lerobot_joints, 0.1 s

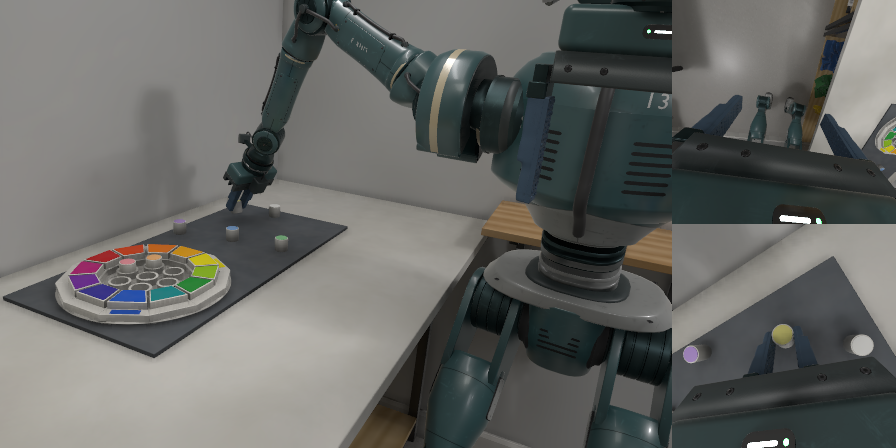R joints 14 122 -110 94 145 5 38, -54 -757 831, -9 -51 -86, -98 20 -1, 26. L joints 122 16 -99 75 -60 98 -121, 478 51 1126, 0 0 -100, 0 -100 0, 110. Torso joints 352. Base. Camera 874 62 1215, -82 -48 -32, -52 85 7
{"right_j1.pos": 13.8, "right_j2.pos": 121.7, "right_j3.pos": -110.1, "right_j4.pos": 93.8, "right_j5.pos": 144.7, "right_j6.pos": 5.1, "right_j7.pos": 38.0, "right_grip.pos": 24, "left_j1.pos": 122.0, "left_j2.pos": 15.9, "left_j3.pos": -99.4, "left_j4.pos": 75.3, "left_j5.pos": -60.3, "left_j6.pos": 97.7, "left_j7.pos": -121.2, "left_grip.pos": 100, "t1.pos": 351.5, "forward.pos": 0.0, "left.pos": 0.0, "turn_left.pos": 0.0}

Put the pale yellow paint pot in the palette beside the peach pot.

{"right_j1.pos": -6.6, "right_j2.pos": 118.8, "right_j3.pos": -100.2, "right_j4.pos": 96.2, "right_j5.pos": 152.3, "right_j6.pos": 12.0, "right_j7.pos": 46.5, "right_grip.pos": 0, "left_j1.pos": 121.9, "left_j2.pos": 16.0, "left_j3.pos": -99.4, "left_j4.pos": 75.4, "left_j5.pos": -60.3, "left_j6.pos": 97.6, "left_j7.pos": -121.2, "left_grip.pos": 100, "t1.pos": 351.9, "forward.pos": 0.0, "left.pos": 0.0, "turn_left.pos": 0.0}
